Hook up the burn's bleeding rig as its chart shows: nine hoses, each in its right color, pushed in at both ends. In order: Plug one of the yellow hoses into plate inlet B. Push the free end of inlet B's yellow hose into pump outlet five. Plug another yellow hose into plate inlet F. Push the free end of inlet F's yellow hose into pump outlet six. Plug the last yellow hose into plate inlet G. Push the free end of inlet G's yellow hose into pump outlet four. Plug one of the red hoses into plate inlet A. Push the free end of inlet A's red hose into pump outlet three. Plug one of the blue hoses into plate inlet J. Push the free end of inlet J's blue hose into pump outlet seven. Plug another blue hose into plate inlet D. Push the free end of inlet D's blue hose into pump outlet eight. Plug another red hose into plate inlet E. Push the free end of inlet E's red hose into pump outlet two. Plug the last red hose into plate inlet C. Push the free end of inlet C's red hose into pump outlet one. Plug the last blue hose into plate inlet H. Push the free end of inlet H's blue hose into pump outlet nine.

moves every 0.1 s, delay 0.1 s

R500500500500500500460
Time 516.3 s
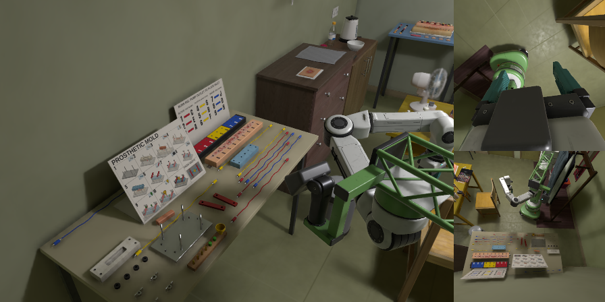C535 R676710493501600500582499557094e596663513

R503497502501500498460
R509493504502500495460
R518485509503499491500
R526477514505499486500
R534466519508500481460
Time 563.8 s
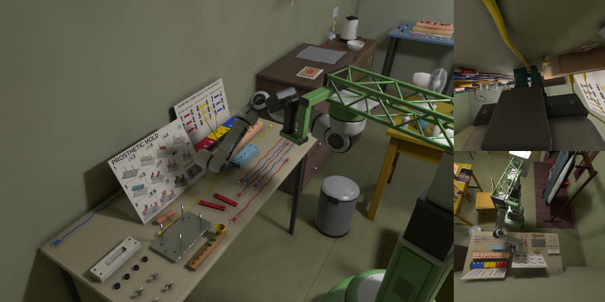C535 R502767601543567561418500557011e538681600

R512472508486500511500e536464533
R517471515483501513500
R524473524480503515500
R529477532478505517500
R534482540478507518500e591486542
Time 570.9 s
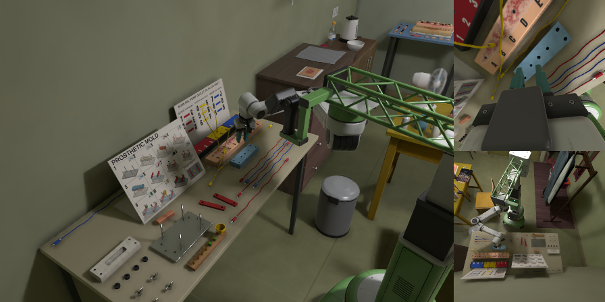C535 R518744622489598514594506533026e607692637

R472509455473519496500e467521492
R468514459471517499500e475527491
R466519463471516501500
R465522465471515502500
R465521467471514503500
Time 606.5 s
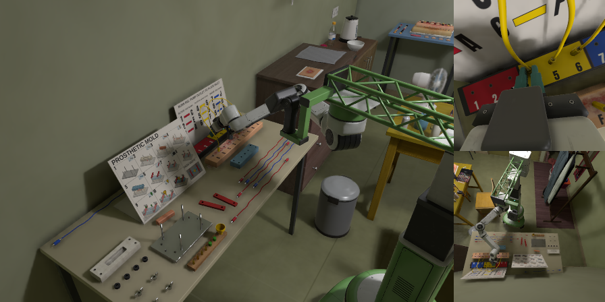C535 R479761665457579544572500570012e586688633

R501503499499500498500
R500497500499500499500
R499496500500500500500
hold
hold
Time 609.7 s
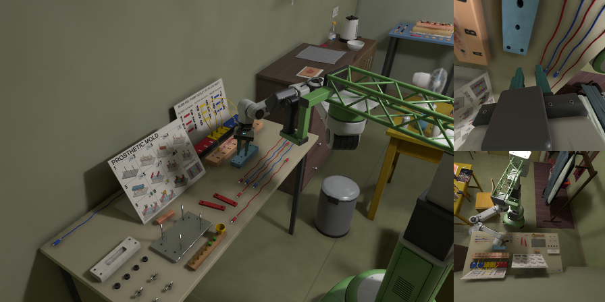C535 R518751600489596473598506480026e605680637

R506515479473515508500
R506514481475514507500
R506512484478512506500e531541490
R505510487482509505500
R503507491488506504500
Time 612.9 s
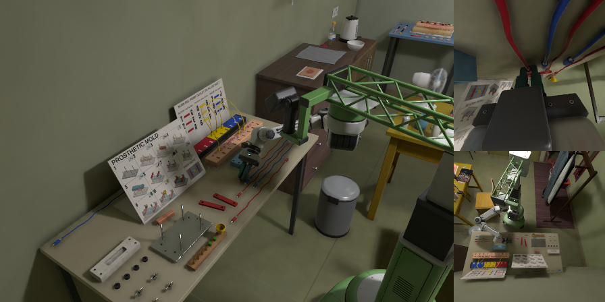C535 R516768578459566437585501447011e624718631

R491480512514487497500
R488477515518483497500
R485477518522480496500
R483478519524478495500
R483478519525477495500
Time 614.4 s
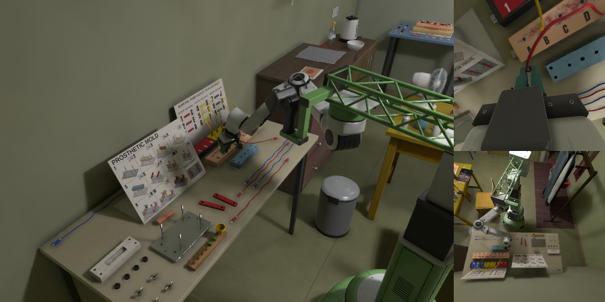C535 R495748606470592527576506565011e584672632

R486506517516483512500e512515506
R484509517513486509500
R483510516509490506500
R484509514505495503500
R486508511502498502500
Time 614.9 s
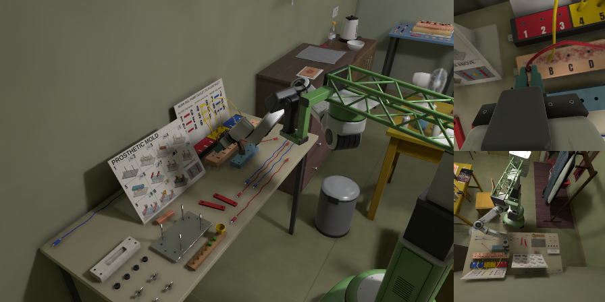C535 R487753615448577536556500583011e588680634

R489506507
R493504504e496502499
R496501502e495497498
R499500501e498498499
hold
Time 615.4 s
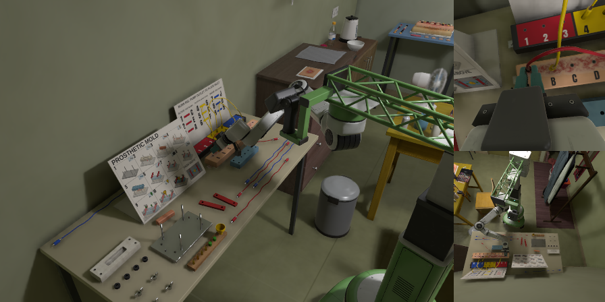C535 R482755618446576536555500583011e586683633

hold
hold
hold
R500502500
R501505500
R501507500
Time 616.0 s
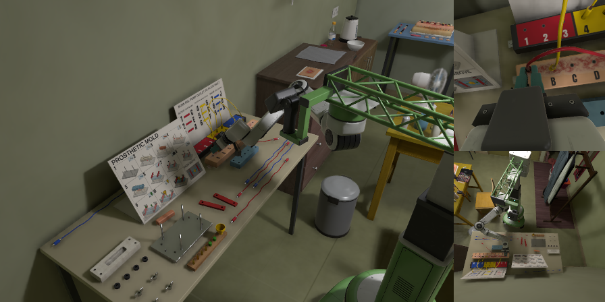C535 R482756618446576536555500583011e586683633

R501508500
R500507500
R500505500
hold
hold
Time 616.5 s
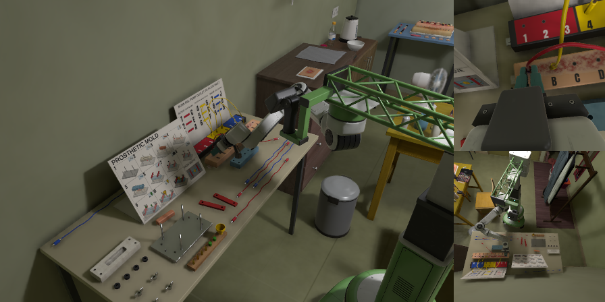C535 R483759618446576536555500583010e586686634

hold
R501507500498500498500
R502513500498500497500
R503516499498500497500
R504519499497501496500e495505499
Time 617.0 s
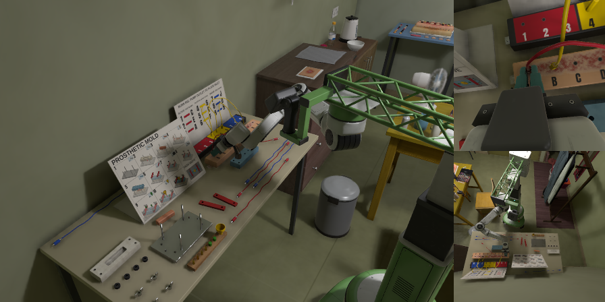C535 R483760618447577536555500583010e586687634

R504521500e495504500
R504520500
hold
R504519499
R503514499498500496500
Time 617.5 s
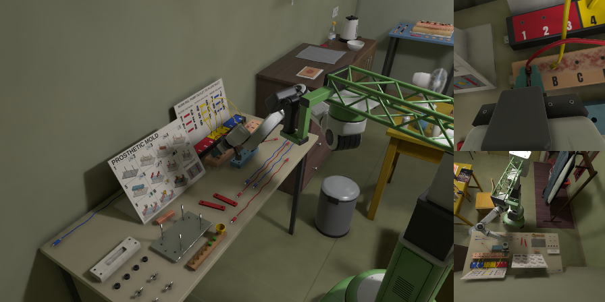C535 R483762618446576536556500583011e586688633

R502508499499500497500
R501502499499500498500
R500497499500500499500
R500496499
hold
hold
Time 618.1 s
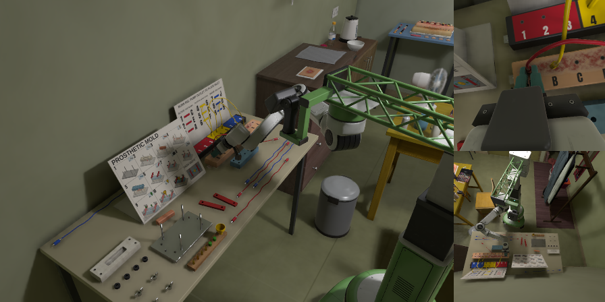C535 R483762618447577536556500583011e586688633

R500497500500499501515
R500497499
R503495497
R507492495
R515486492500500499500e507483502
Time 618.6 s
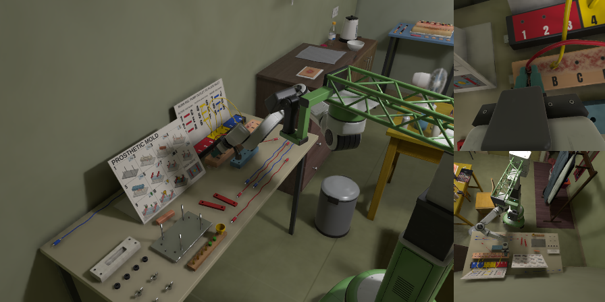C535 R483762618447577535555500583011e586688634

R522484493498499495500e512475503
R528484498496497490500e516465502
R535482503494495486500e520452499
R539482509492494480500e522450497
R541483515490493476500e521468497
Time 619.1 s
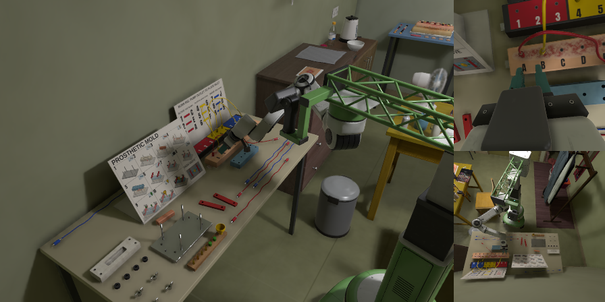C535 R494754616453583530552498585026e594672634

R542484520488492473500e518488500
R543485522487491471500e511498501
R543486523487490470500e499496499
R544488525488489469500e489494497
R543494528490487469500e482499497
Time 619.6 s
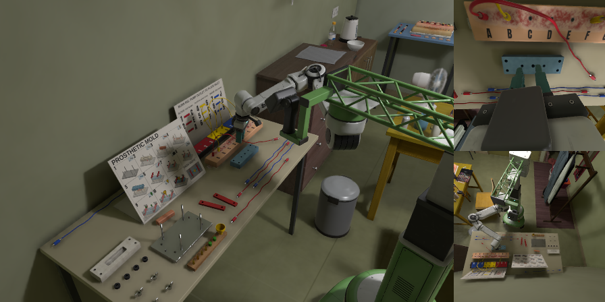C535 R518744626499600506535495594026e601663634

R541502531492485470500e479504497
R540511536496482472500e476507497
R539519540499479473500e477510497
R538525542501478475500e480517499
R535527541502477477500e484523501
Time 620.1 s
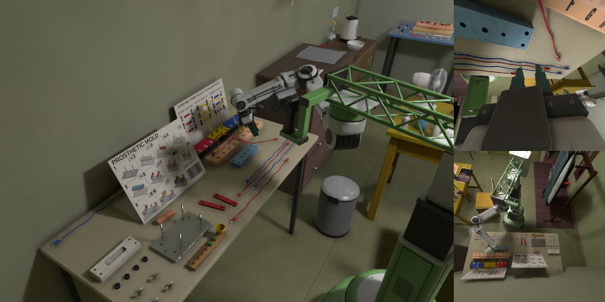C535 R540747644549587503502496600026e592665632

R531525537502479480500e488521501
R525521530501482483500
R518515522501487488500
R511511514501491492500
R506505508
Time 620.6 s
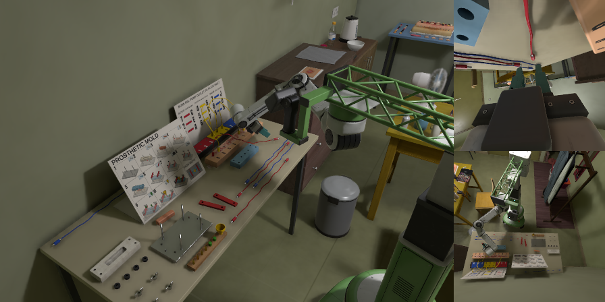C535 R555759662570567524467500595026e586674633

R502502503501499498500
hold
hold
R504502501500500500496
R507504502
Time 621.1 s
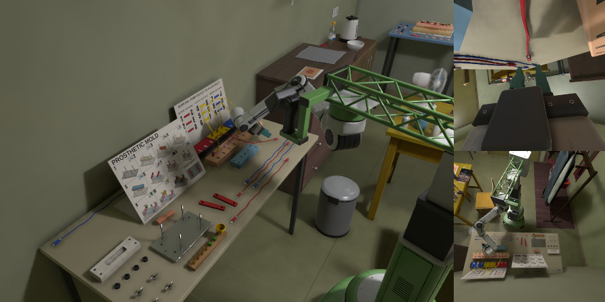C535 R557760664572564528464500593026e586676633

R513507505500501501500
R517510507501502501500
R518513507500502500500
R516513505500502500500e506504502
R512512504e503503501
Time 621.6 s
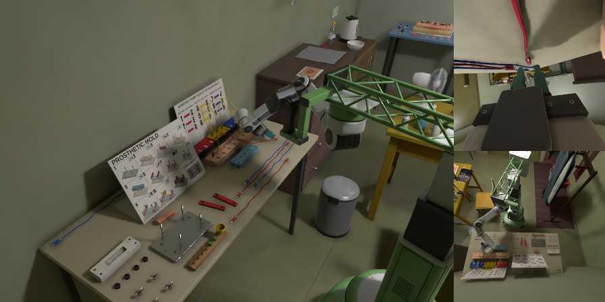C535 R563764666572564527466500594022e591678634

R508510503e503507502
R505508501e502508502
R502504501e500505501
Re499502500
R500500500
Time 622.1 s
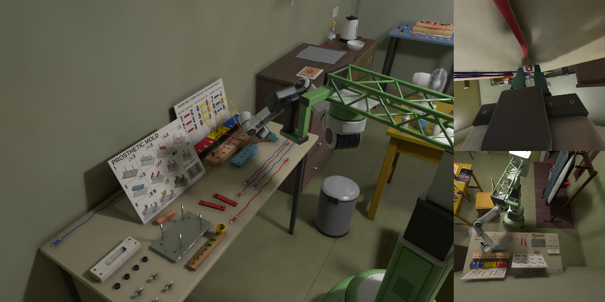C535 R568770668572564526467500594022e592681635

hold
R500500500500500500478
hold
hold
hold
hold
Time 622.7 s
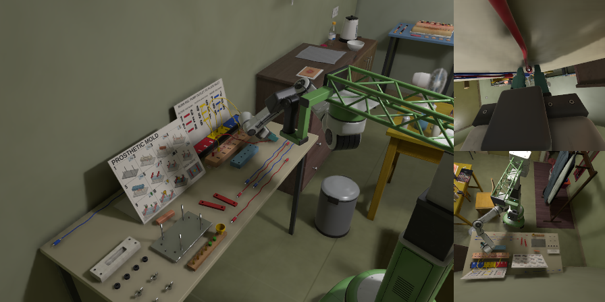C535 R568770668572564525467500594018e592681635

hold
hold
hold
R500496500
R500492500500501502500
R500486499498501507500
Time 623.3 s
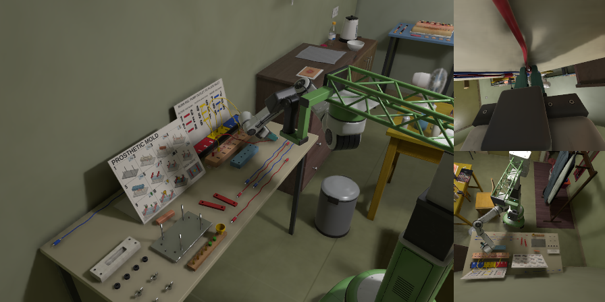C535 R567769668572564525467500594012e592680635

R499483499497501512500
R498480499495502518500
R498478499494503523500e547472500
R499476499493503528500e556475498
R499477499492503531500e564483495
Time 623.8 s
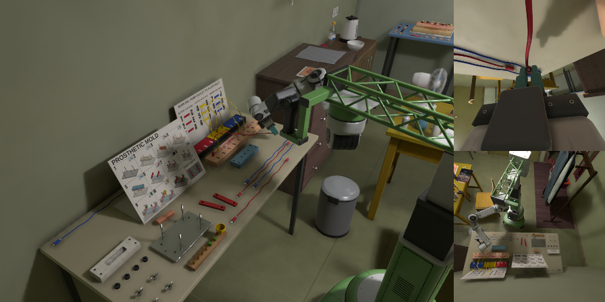C535 R567759667549585517471497596012e608669636

R500479499491504532500e567491491
R500480500491503533500e566500488
R500481499491503533500e565510485
R499481498491504533500e561519483
R494482495493505531500e552524483
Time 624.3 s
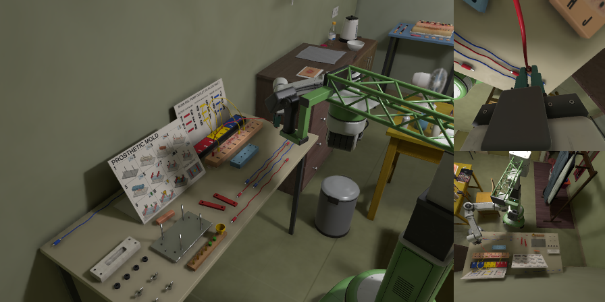C535 R566748667492600501479497598011e643666630

R487483492495507529500e542526484
R477486485496510526500e531526487
R468488480497512523500e520522491
R457490475499514518500e505512498
R449492472500515514500
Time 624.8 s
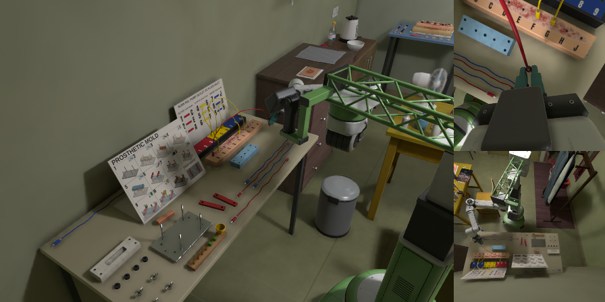C535 R556740661449586499496498600011e663678623

R444495470500515511500
R442498472500515508500
R440501477500514504500
R440503482500513502500
R442506489500511502500
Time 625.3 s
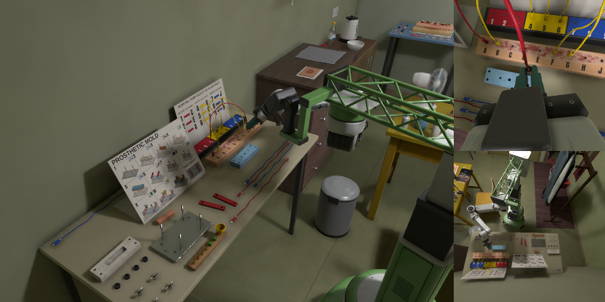C535 R523738645438576516525500597011e649689630

R444509497500508501500e441519512
R445511505500505500500e444511508
R448513511500503500500e445506505
R452515515e453509501
R456514517e458509498
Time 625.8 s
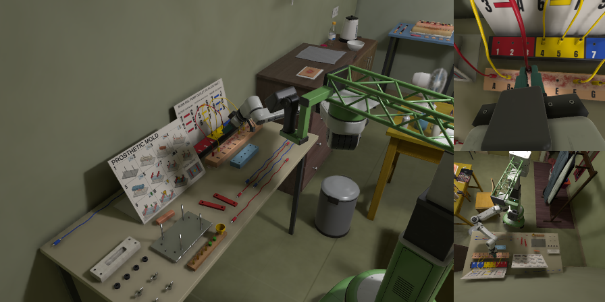C535 R493745646439576523536500593011e617698637

R461515516e463508496
R467516514e468507495
R475514511e476506495
R483511509e482505496
R490508506e490505497
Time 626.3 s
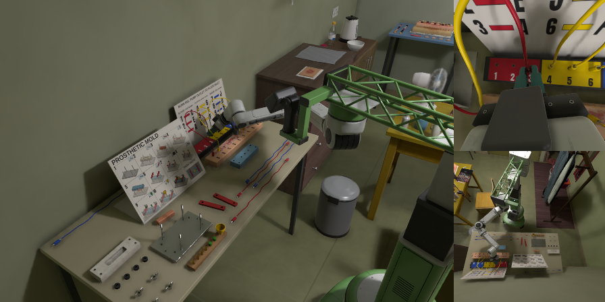C535 R475753653439576523536500593011e597702635

R494505504e494503498
R497502502e498501499
Re499499500
hold
hold
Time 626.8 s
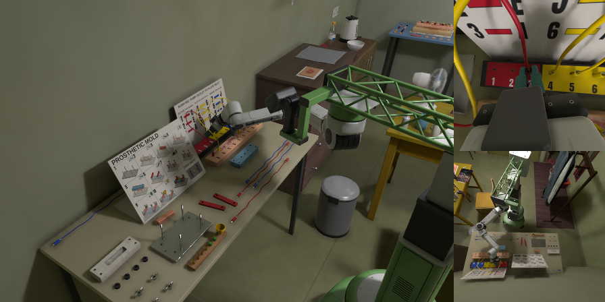C535 R472755654439576523536500593011e594704634

hold
R500502500
R500505501
R500507500
R500507500
R500507500
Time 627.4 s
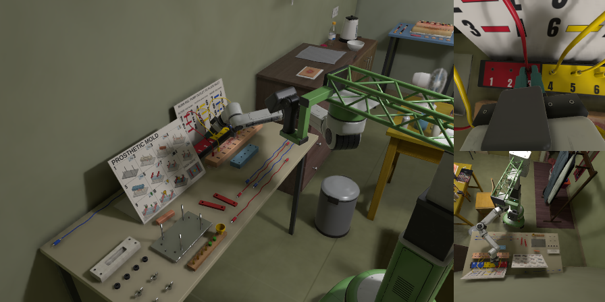C535 R472757655439576523536500593011e593705634

R500505500
hold
R501504500
hold
hold
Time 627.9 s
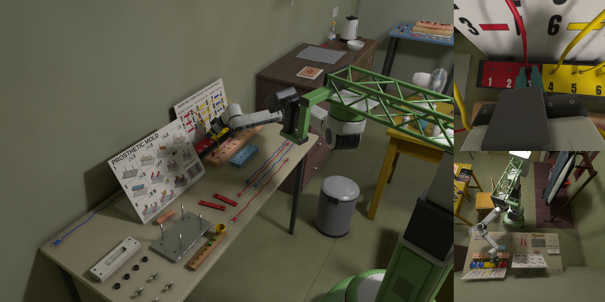C535 R472758655438575523536500593011e594706633

R500501500
R500498500
R499498500
R499500500
R499503500
R500504500
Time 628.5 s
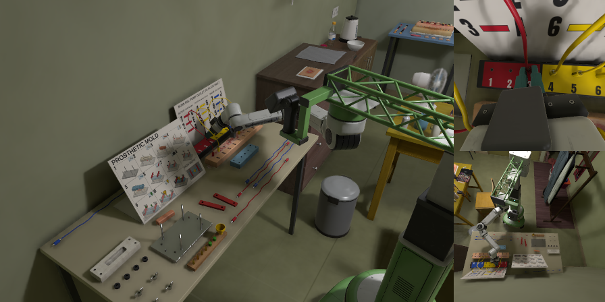C535 R472758655439576523536500593011e593706633

hold
hold
R501508500499501499500
R502515499499501498500e496501499
R502519498498500496500e495502498
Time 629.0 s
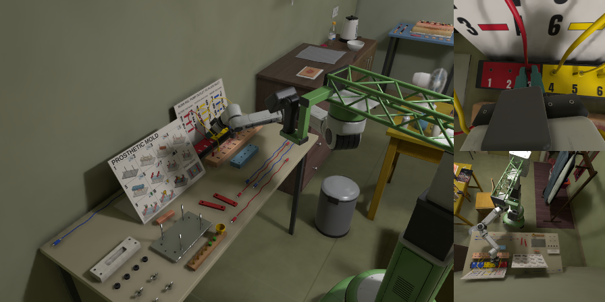C535 R472759655439575523536500593011e593707633

R503522498498500495500e494504498
R503525498
R503527498
hold
R502521499
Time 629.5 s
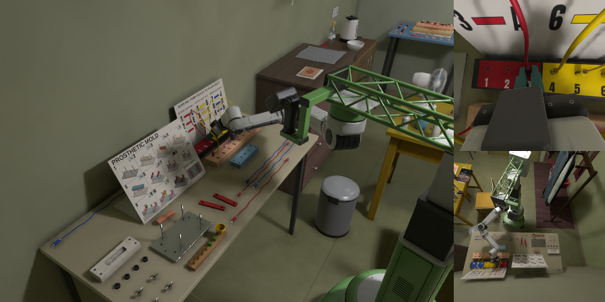C535 R472761655439575524536500593012e593708633

R501515499497500496500
R501509500498500497500
R500502500499500498500
R499497500500500499500
R499495500
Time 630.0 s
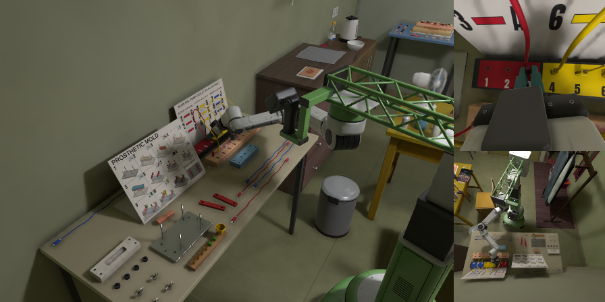C535 R472761655439576523536500593011e593708633

hold
hold
R499496501501500501515
R500496500
R503494499
R508490497
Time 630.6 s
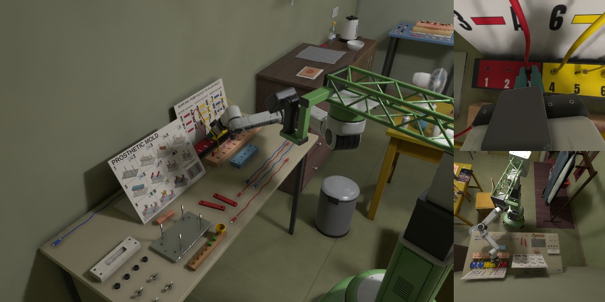C535 R472761655440576523536500593011e593707633

R518483494e520490506
R524480492e526488507
R531471489e533486507
R536465486e537480507
R541461484e542478505
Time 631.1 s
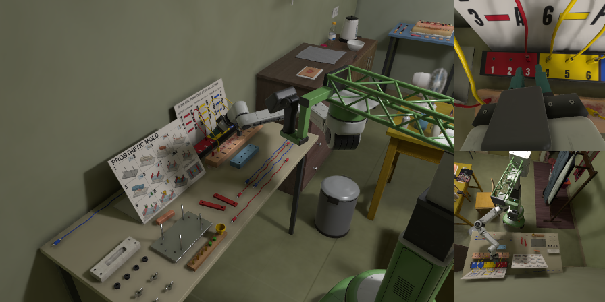C535 R482751651439576524536500593026e604703636

R545462483e543476503
R548468483499499499500e546476500
R550477485499497497500e546476497
R551487490500493494500
R551498496500488490500
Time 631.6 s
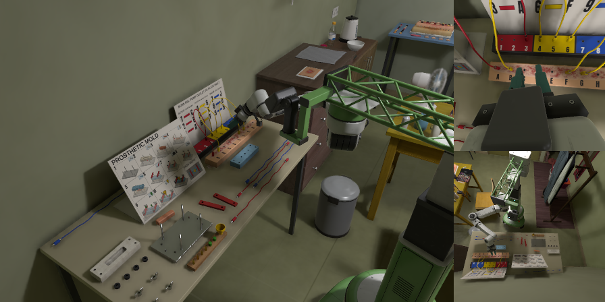C535 R507733643440576523534499594026e628690636

R549504504500483486500
R547509510500479482500
R545511516501476479500
R543511519501475478500e497471497
R542511520501475477500e492476499
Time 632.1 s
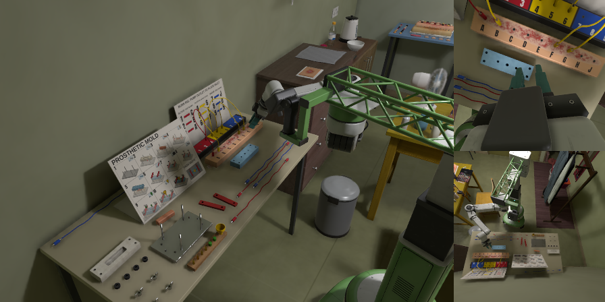C535 R530735644455589509506493600026e643674632

R541511520503475477500e489481500
R540513519506477477500e486486501
R539515519509479476500e486487501
R538517519513481476500e485488501
R538519519517483476500e487488500
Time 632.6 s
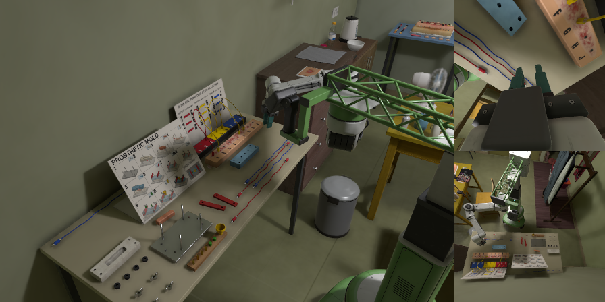C535 R555742656497600504455495589026e638664631

R537520518519484476500e487491501
R536521517520484477500e487497502
R535521516520485478500e492512505
R533520514519486479500e497521506
R527517511516487482500e496518505
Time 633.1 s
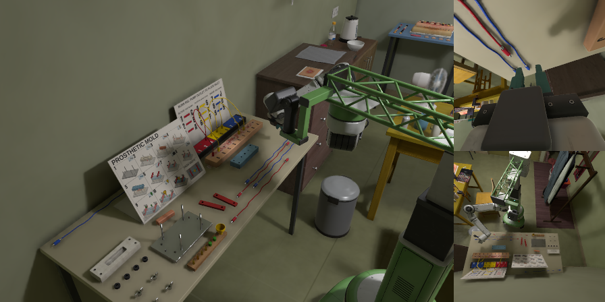C535 R573752665530588537430494571026e632663632

R521514509513490486500
R515509507510493490500e497511503
R510506504506495494500e501512502
R505503501503498497500e502508501
hold
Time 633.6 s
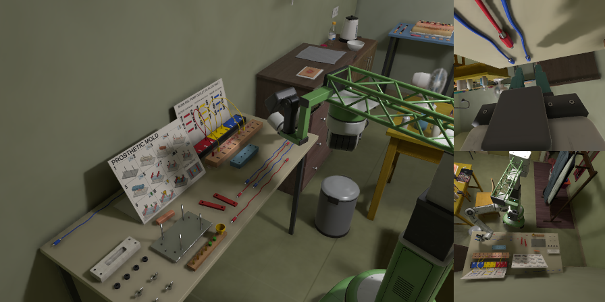C535 R586760670541565564416500554026e631671634

hold
hold
R503502504500500500496
R506506509
R510510516500501500500e510511500
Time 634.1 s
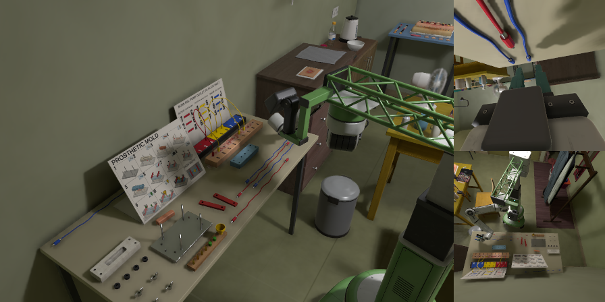C535 R587761671542564564416500554026e631672634

R513513520e518522499
R512515517500501500500e517523499
R509514512e511522499
R505510507e509518499
R502507503e506514499
